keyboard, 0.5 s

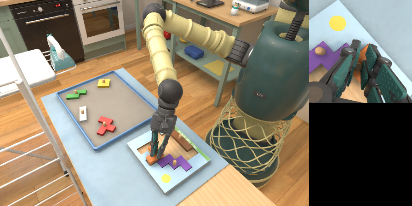R 14 664 464, -19 87 -46, -93 -1 36, 12. Base. Camera 732, 0 67 74, 100 0 0

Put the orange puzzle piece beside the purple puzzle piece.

> f10 x12
